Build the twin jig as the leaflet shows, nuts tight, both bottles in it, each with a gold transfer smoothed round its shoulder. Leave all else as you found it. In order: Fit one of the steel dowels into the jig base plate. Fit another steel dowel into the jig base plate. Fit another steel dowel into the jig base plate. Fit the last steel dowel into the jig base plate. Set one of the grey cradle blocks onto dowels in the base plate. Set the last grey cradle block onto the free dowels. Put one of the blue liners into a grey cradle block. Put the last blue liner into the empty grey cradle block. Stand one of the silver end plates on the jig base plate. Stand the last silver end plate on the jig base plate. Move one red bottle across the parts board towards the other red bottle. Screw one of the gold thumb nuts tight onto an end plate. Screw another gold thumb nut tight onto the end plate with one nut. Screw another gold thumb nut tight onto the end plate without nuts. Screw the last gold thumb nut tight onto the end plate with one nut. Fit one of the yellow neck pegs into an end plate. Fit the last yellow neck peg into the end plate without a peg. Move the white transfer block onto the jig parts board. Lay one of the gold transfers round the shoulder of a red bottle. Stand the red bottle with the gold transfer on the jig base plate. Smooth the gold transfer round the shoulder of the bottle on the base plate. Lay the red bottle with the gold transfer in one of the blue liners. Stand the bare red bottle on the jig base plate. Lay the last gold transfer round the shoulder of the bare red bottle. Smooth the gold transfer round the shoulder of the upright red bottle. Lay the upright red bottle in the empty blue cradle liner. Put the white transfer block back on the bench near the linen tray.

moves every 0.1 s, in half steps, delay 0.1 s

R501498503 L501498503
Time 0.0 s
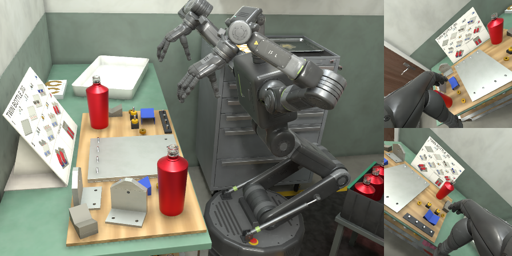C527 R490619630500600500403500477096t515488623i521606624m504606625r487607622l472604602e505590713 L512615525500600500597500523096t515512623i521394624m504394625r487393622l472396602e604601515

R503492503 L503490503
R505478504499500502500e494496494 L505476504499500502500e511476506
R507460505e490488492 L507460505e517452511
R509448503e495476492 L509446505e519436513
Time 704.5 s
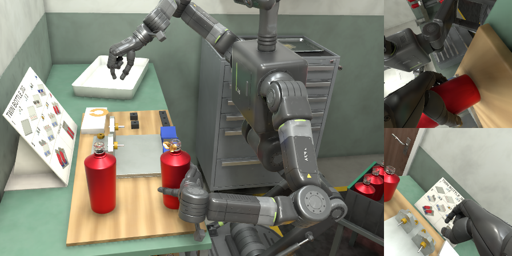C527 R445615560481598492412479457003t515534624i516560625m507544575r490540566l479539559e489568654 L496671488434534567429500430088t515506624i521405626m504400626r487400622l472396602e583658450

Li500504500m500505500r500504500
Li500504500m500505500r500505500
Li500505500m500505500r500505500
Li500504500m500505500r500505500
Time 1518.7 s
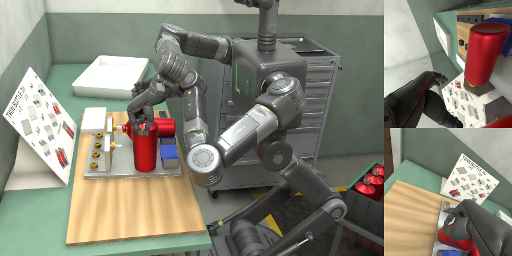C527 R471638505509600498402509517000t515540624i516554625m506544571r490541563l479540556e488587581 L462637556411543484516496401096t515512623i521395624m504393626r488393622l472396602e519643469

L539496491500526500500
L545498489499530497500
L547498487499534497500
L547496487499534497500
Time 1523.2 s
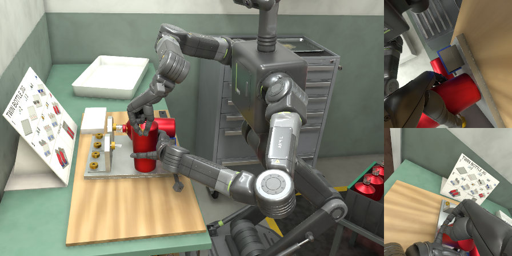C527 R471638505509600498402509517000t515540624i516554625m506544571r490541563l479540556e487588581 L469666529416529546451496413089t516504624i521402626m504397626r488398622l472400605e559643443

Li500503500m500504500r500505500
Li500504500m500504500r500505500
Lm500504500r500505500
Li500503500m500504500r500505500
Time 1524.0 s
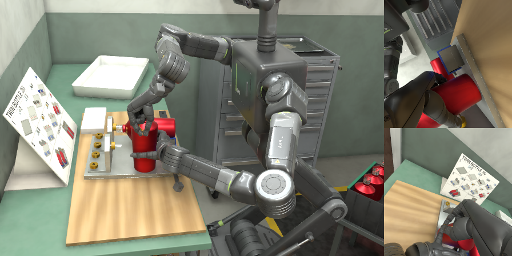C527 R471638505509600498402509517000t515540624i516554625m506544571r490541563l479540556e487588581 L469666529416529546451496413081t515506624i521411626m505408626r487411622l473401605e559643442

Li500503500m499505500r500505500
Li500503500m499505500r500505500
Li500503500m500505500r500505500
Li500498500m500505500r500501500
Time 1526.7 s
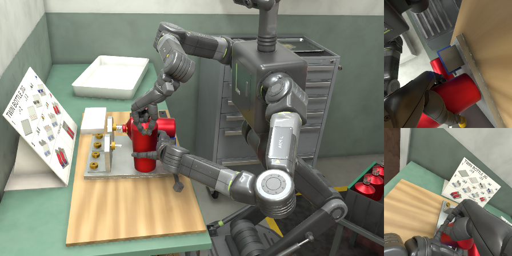C527 R474637506505600499400506507000t515540624i516554625m506544571r490541563l479540556e486587585 L469666529416529546451496413070t515500625i520415625m504416625r487416622l474403606e559643442

R512496509501488504500e499488508
R514496509499488504500
R514496509499488504500 Lr501508499l500501500
R514498509501486504500
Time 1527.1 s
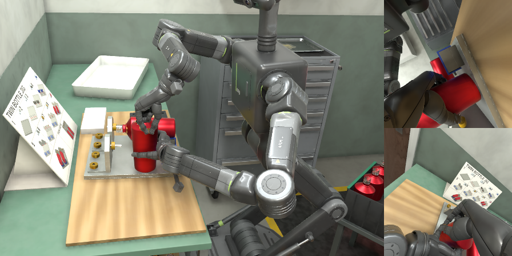C527 R476637508503600499400503498000t515540624i516554625m506544571r490541563l479540556e485585587 L469667529416529546451496413070t515500625i520415625m504416625r488416622l474402606e559643443

R513498511501486504500
R512498513501486504500
R512498513498484506500
R512496515498484506500
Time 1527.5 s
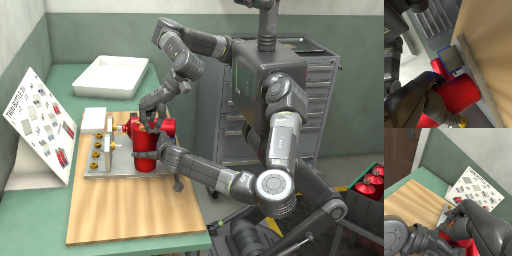C527 R478637509499600499401499487000t515540624i516554625m506544571r490541563l479540556e483584591 L469666529416529546451496413070t515500625i520415625m503416625r488416621l473403606e559643443

R509496516498484506500
R510498514497484508500
R512498515497482508500
R511498517498482506500
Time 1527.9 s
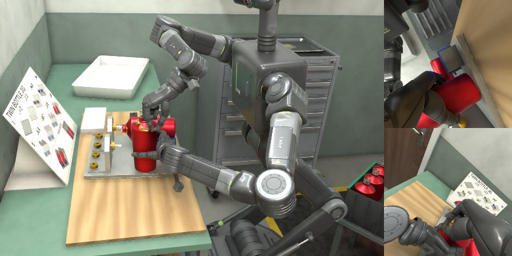C527 R480637512494600497403494475000t515540624i516554625m506544571r490541563l479540556e481583596 L469666529416529546451496413070t515500625i520415625m503416625r488416621l473403606e559643443

R511496517498482506500
R511498517498484506500
R512498515497484508500
R511498517500484506500e496490524
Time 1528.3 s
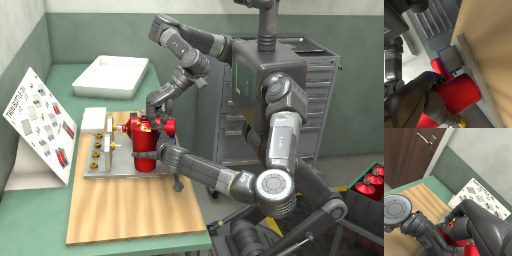C527 R482637515490599495408489463000t515540624i516554625m506544571r490541563l479540556e480583601 L469666529416529546451496413070t515500625i520415625m503416625r488416621l473403606e559643443

R509498516498482506500 Li500522497l499501500
R505498515499484504500
R505498517499484504500
R503498516497484503500
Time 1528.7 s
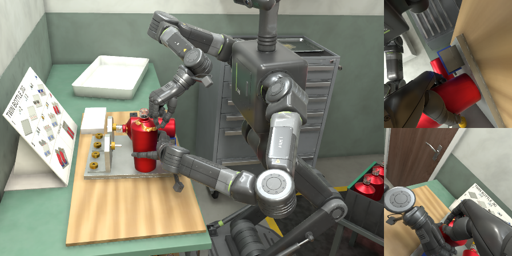C527 R483637518487599493413485452000t515540624i516554625m506544571r490541563l479540556e478582606 L469666529416529546451496413070t515500625i520415625m503416625r488416621l473403606e559643443

R503498514497486501500
R502498513497488501500
R502498511499488502500
R502500511499488502500
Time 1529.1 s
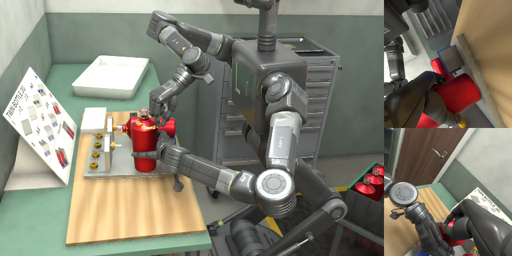C527 R483637520487599489419483444000t515540624i516554625m506544571r490541563l479540556e477583612 L469666529416529546451496413070t515500625i520415625m503416625r488416621l473403606e559643443

R502498511499488502500
R502498511497488501500
R502498511497490501500
R500498511499492502500 Lt496458497m501513498r500507500
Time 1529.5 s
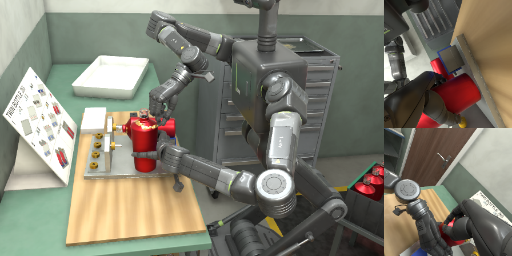C527 R484637522486598487424482437000t515540624i516554625m506544571r490541563l479540556e476584616 L469666529416529546451496413070t515500625i520415625m503416625r488416621l473403606e559643443

R503498510499492502500
R502498507499492502500
R502498507497492501500
R502498507497494501500
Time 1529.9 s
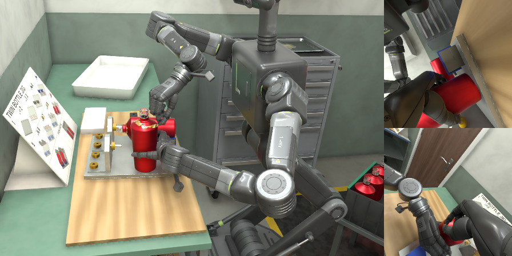C527 R484637523486598486428480433000t515540624i516554625m506544571r490541563l479540556e476585619 L469666529416529546451496413070t515501625i521415625m504416626r487416622l473404606e559643443

R502498507500494500500 Lt496458496l500499500
R502498507500496500500
hold
R503498503500498500500 Ll500497499
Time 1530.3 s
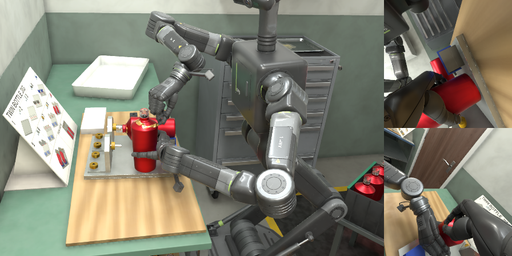C527 R484637524486598485431480431000t515540624i516554625m506544571r490541563l479540556e475586621 L469667529416529546451497413070t514500625i521415625m504416626r487416622l473402606e559643443

hold
R501498503
hold
hold
R502498505497498501500 Lt499459497i500522498
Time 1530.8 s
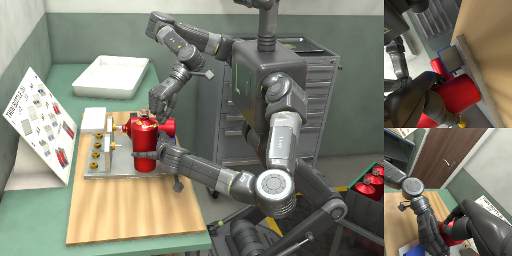C527 R484637524486598485431480430000t515540624i516554625m506544571r490541563l479540556e475586621 L469667529416529546451497413070t514500625i521415625m504416626r487416622l473401605e559643443

R502498507497496501500
R502498507497494501500
R502498507497494501500e500498511
R504498508497492503500
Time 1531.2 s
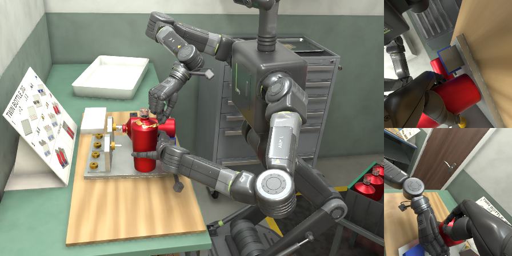C527 R484637525486598483434478428000t515540624i516554625m506544571r490541563l479540556e475586624 L469667529416529546451497413070t514500625i521415626m504416626r487416622l473400605e559643443

R504498508497492503500
R503500510497490503500
R503498510497490503500
R502500511497490503500
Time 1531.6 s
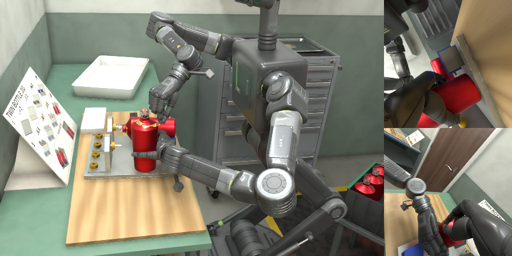C527 R484637526485597480440475424000t515540624i516554625m506544571r490541563l479540556e475587628 L469667529416529546451497413070t514500625i521415626m504416626r487416622l473400605e559642443

R502498511497490503500
R502498511497488503500
R504498512495486502500
R502498511495486502500
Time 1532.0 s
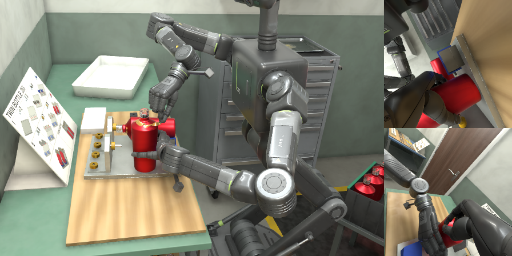C527 R484638528485596476447472420000t515540624i516554625m506544571r490541563l479540556e475589633 L469667529416529546451497413070t514500625i521415626m504416626r487416622l473400605e559642443

R502498513495486502500 Lt500459497
R500500513495486502500
R498498512494486504500
R496498511494486504500
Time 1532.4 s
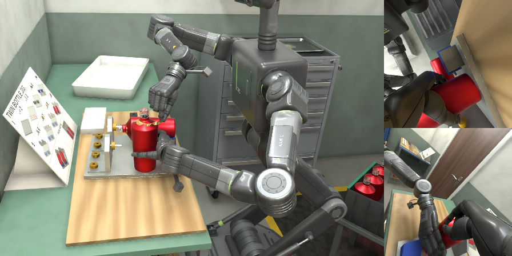C527 R484638530486595471456468416000t515540624i516554625m506544571r490541563l479540556e475592639 L469666529416529546451497413070t515500625i521415626m504416626r487416622l473400605e559642443

R496498511495488502500
R496498511494488500500
R496498511493488502500
R496498511495490502500
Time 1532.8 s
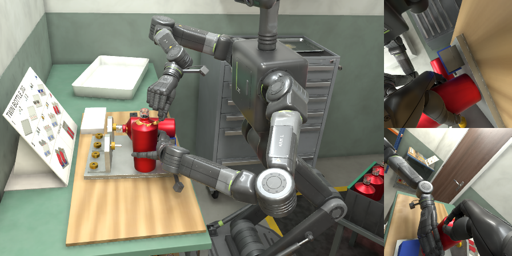C527 R483637531487593466465464414000t515540624i516554625m506544571r490541563l479540556e476594645 L469666529416529546451497413070t515500625i521415626m504416626r487416622l473400605e559642443

R498498510495490502500
R499498508496490501500
R497498508497492501500
R497498508497494501500
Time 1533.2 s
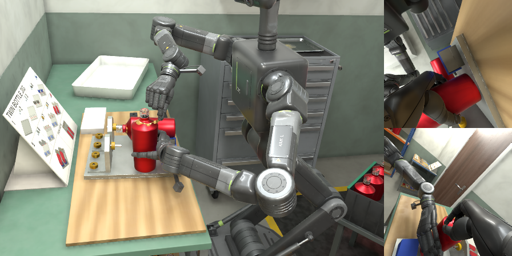C527 R482638532489592462471461413000t515540624i516554625m506544571r490541563l479540556e477595649 L469666529416529546451497413070t515500625i521415626m504416626r487416622l473400605e559642443

R499498508497494501500
R500498506497494501500
R500498506497494501500 Lt500459497l500501500
R500498506497494501500
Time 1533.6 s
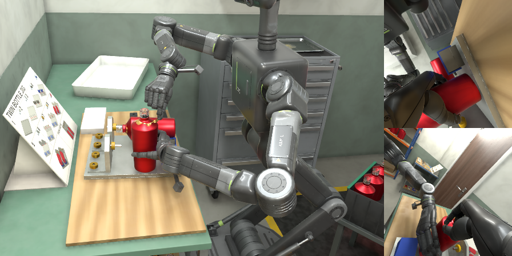C527 R482638533490591460475459412000t515540624i516554625m506544571r490541563l479540556e477596651 L469666529416529546451497413070t515500625i521415626m504416626r487416622l473401605e559642443

R500498506497496501500
Ll499501500
hold
hold
hold
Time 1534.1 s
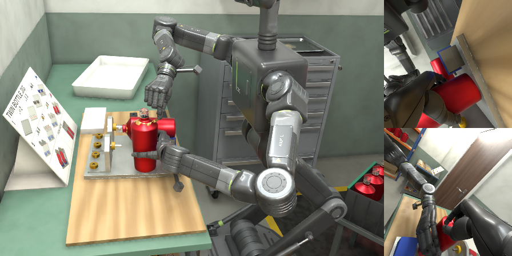C527 R482637534490591459477458412000t515540624i516554625m506544571r490541563l479540556e478596652 L469666529416529546451496413070t516501625i521415626m504416626r487416622l473403606e559642443

hold
hold
hold
R500500500
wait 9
Lt498459497l500499500
hold
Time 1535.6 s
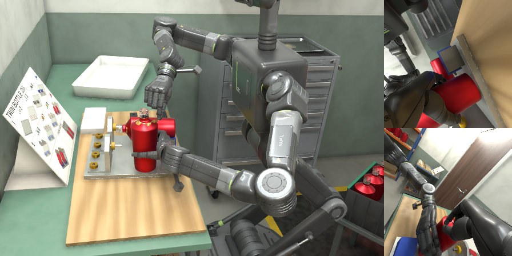C527 R481638533490591459477458412000t515540624i516554625m506544571r490541563l479540556e478596652 L469666529416529546451496413070t516501625i521415626m504416626r487416622l473403606e559642443

hold
Ll500497499
hold
hold
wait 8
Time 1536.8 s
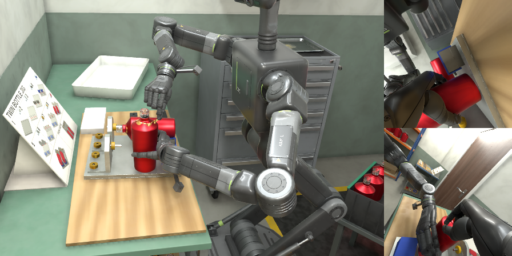C527 R481638533490591459477458412000t515540624i516554625m506544571r490541563l479540556e478596652 L469666529416529546451497413070t515501625i521415626m504416626r487416622l473401605e559642443

hold
hold
hold
hold
hold
hold
hold
hold
hold
hold
hold
hold
Lt498460497m501512498r501507499l499500500
hold
hold
hold
Ll500501500
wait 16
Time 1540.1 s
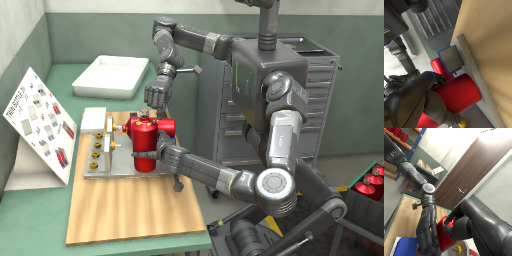C527 R481638533490591459477458412000t515540624i516554625m506544571r490541563l479540556e478596652 L469666529416529546451496413070t515501625i521416626m505416626r488416622l473403606e559642443

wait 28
Lt499460497m500512498l500499499
hold
hold
hold
R501498503501498503500
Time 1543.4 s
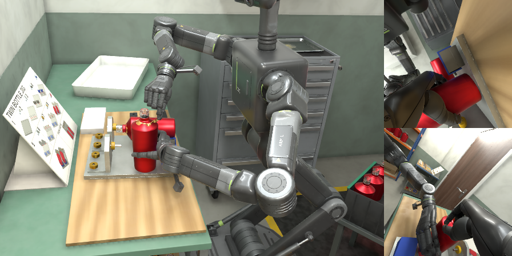C527 R481638533490591459477458412000t515540624i516554625m506544571r490541563l479540556e478596652 L469666529416529546451496413070t515501625i521415626m504416626r488416622l474402606e559642443

R501498503501496503500
R499496504502494505500
R499498504502492505500
R499498504502492505500
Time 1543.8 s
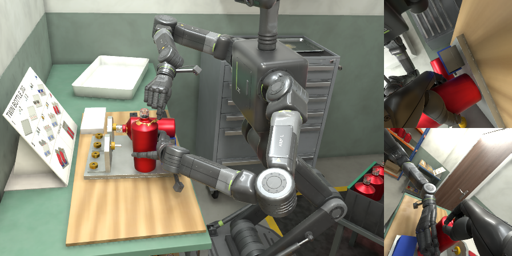C527 R481638534489591460482459411000t515540624i516554625m506544571r490541563l479540556e478594652 L469666529416529546451496413070t515501625i521415626m504416626r488416622l474402606e559642443

R499498504502492505500
R499498504504490508500e505472498 Le496500499
R499500504505488508500
R499498504505488510500
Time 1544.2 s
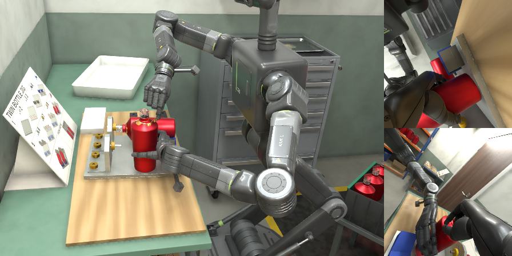C527 R480638534487592462491461408000t515540624i516554625m506544571r490541563l479540556e479589651 L469666529416529546451496413070t515501625i521415626m504416626r488416622l474402606e559643443

R497496503505488510500
R496498505505488510500
R496498505505486510500
R498500506505484510500
